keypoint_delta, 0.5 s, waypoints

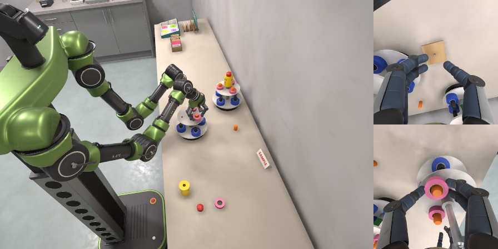R -7 884 881, -3 100 0, -95 -3 -32, 37, tips 0 -28 145, 12 27 146, -12 27 146. L -95 911 1094, 0 100 0, 35 0 94, 30, tips 0 24 145, 12 -23 147, -12 -23 147. Base. Camera 1044, -5 73 68, 100 7 0

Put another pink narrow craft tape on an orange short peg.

R500510500486499495514500504t500509498i500493499m500492498 L501500500501500504497500495t500501500i500500500m500500500 B500500500
